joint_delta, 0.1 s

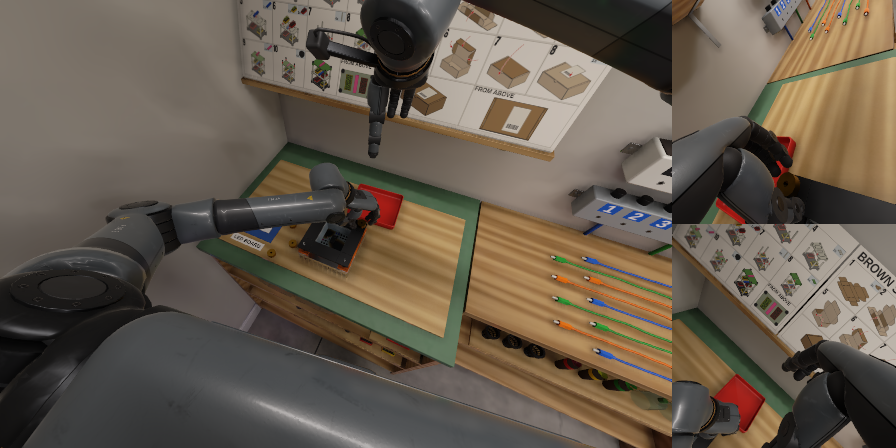R joints 96 44 -62 101 -111 94 -105, 503 50 453, 0 0 -100, 100 0 0, 96, tips 17 -13 122, 29 106 123, 6 107 125, -18 107 121. L joints 36 47 -60 106 47 -47 11, 540 59 107, -1 1 -100, -62 79 1, 35, tips 17 -21 123, 26 -73 125, 6 -72 124, -13 -40 66. Torso joints 770. Base. Head 16 56. Camera 118 20 713, 54 15 -83, 28 -96 0

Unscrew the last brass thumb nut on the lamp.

L587514468445783509160499t500500500i500500500m500500500r500500500 B500500500 E500500
